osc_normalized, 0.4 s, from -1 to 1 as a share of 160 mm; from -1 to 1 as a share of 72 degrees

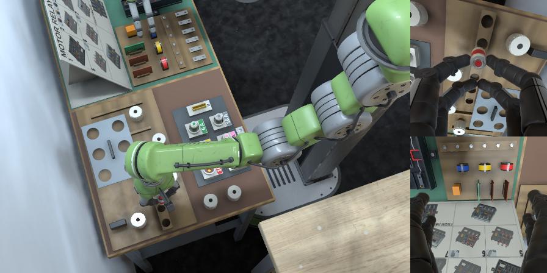R 415 -330 208, 0 0 -100, 0 100 0, 126, tips 18 -74 147, 18 74 147, -18 74 147, -18 -74 147. L 520 161 113, 1 0 -100, 98 18 1, 17, tips 19 16 147, 18 -17 147, -18 -9 144, -18 6 144. Base. Camera 513 488 1261, -13 -35 -93, -94 33 1

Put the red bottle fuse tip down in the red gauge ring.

[0.000, 0.000, 0.000, 0.000, 0.000, 0.000, -1.00, 0.000, 0.000, 0.000, 0.000, 0.000, 0.000, 0.000, 0.000, 0.000, 0.000, 0.000, 0.000, -0.500, -0.193, 0.083, 0.002, 0.000, -0.006, 0.96, 0.000, 0.000, 0.000, 0.000, -0.003, 0.000, 0.000, 0.000, 0.000, 0.000, 0.000, 0.000, 0.000, 0.000, 0.000]
